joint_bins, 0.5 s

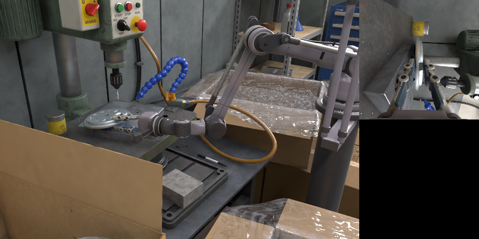R joints -46 77 156 102 -35 -10, 593 417 223, 97 19 -12, 12 2 99, 18. Camera -205 1129 726, 55 -72 -42, -79 -61 1

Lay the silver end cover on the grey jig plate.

125 128 110 135 125 125 80
